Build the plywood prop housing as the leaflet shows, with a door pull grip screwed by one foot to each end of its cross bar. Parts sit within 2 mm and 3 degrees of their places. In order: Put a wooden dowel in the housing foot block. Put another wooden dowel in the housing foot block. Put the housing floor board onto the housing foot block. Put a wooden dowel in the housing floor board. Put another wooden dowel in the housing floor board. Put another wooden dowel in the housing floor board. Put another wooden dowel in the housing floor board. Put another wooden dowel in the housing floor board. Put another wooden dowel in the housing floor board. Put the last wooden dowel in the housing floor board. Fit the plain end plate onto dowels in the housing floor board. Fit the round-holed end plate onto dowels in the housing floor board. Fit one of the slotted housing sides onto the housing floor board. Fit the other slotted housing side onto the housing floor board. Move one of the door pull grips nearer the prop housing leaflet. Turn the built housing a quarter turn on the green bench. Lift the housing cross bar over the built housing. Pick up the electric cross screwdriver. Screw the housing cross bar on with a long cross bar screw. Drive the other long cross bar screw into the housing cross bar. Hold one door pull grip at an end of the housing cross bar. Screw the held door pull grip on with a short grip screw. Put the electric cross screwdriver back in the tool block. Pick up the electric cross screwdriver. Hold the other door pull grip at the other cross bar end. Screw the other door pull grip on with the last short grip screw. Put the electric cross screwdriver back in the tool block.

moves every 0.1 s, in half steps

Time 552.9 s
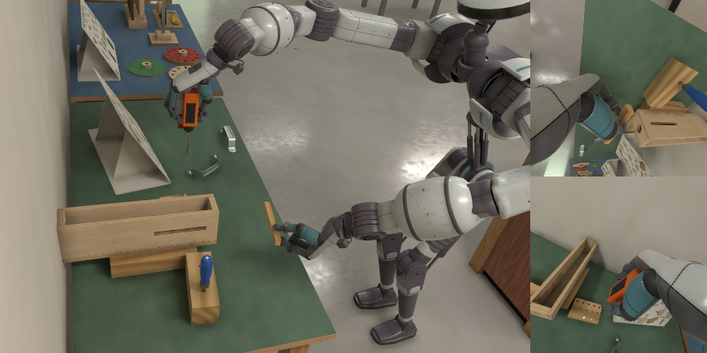C536 R469677551502600500402502481035t522531653i531586655m506587655e561630651 L539728496409508540490401496005t522460653i524424655m509444579e675628453

hold
hold
hold
R499500498 L497500504
R497512484500498500500 L485500514500498500500
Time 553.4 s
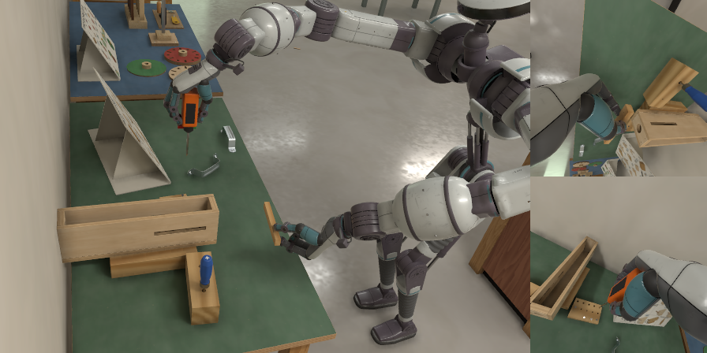C536 R469677550502600500402502481035t522531653i531586655m506587655e561630651 L539728496409508540490401496005t522460653i524424655m509444579e674628453

R494526469502496499500 L472500525500496500500
R494532469502496499500 L468500526500496500500e456484519
R495528480500496500500 L475500521e468494511
R497518488500496500500e501512488 L481500516500498500500e476498509
R501520488500496500500t506537487e504512485 L486498518e479500508
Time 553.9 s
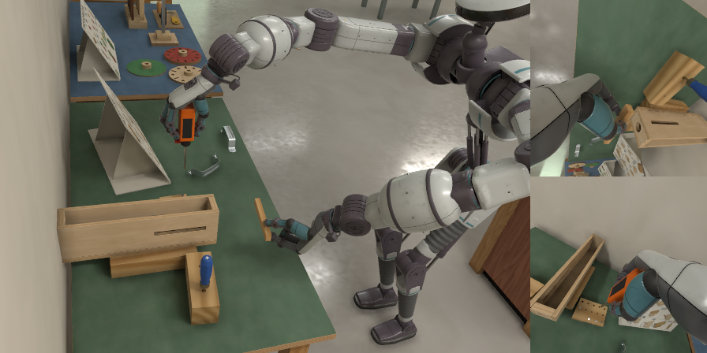C536 R468686545504600501403504478035t522531653i531586655m506587655e561636644 L533730501408509538489401496005t522460653i524424655m509444579e665626456

R498504486499496503500e506500486 L480488518501498502500e490510503
R501526488e502514486 L487506519501496497500e496534495
R497534488500496500500 L485508514e501542493
R495524480 L472496520500496500500e497544495
R501548471501494502500 L458500542500494500500e481558502
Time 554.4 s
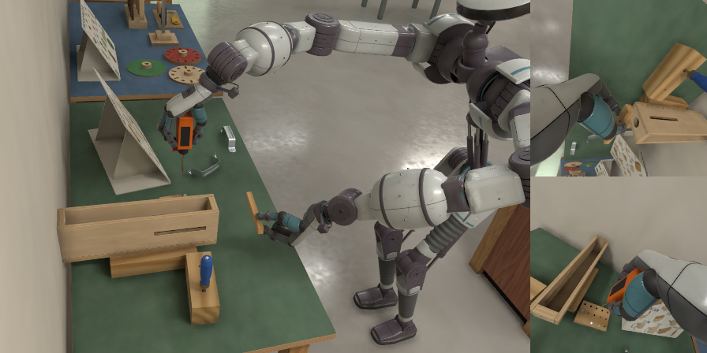C536 R467692540503600500403503474035t523530653i531586655m506587655e562638640 L526729507407509535489401495005t522460653i524424655m509444579e663632456

R510576455501492502500 L445500555500494500500e463562511
R509584449500494504500 L433494541501492502500e450538520
R512598452499494503500 L436508520e444524522
R508582465 L442500499e458514518
R504554480497496504500 L455496490500498500500e471508514
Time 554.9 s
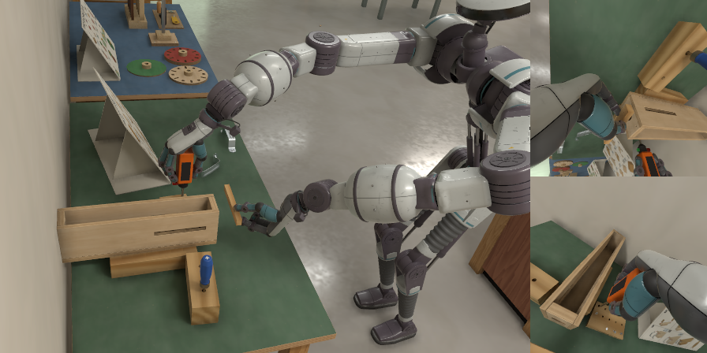C536 R469713529501600500405501469035t523530653i531586655m506587655e565650629 L510729513405509531489401494005t522460653i524424655m509444579e652641460

R507534492 L472496493e483506510
R506522499499498503500 L485500496e489512505
R503510501 L492498497e495506503
L496504497500500500500
R499498498t503537487
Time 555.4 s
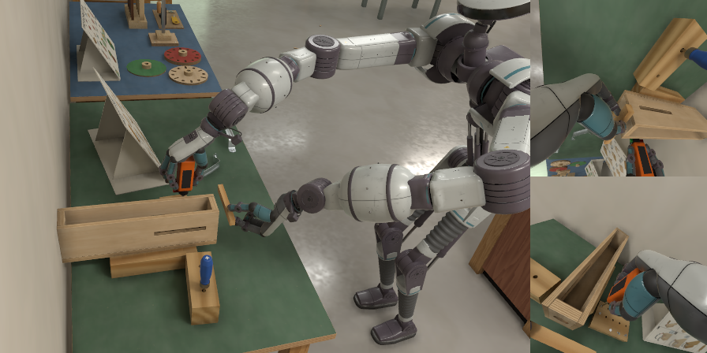C536 R470718529500600500405499468035t523530653i531586655m506587655e565653629 L507728512405508531489401494005t522460653i524424655m509444579e649642462

L500500500
hold
hold
hold
hold
R498506514498500496500
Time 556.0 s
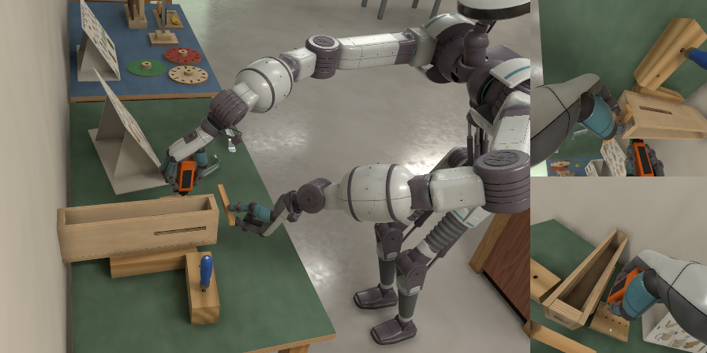C536 R470718529500600500405500468035t523530653i531586655m506587655e565653629 L507728512405508531489401494005t522460653i524424655m509444579e649642462

R496514529497500495500
R494520529497500495500
R496520520
R499518507501500497500
R501512502501500497500
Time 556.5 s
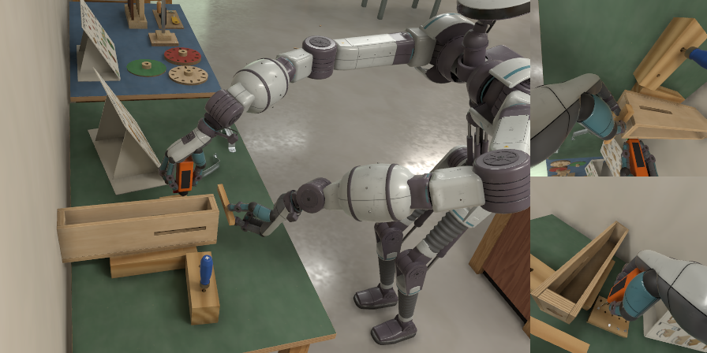C536 R469723534503600498405503468035t523530653i531586655m506587655e564656633 L507728513405508531489401494005t522460653i524424655m509444579e649642462

R501504497
R502500499
hold
hold
hold
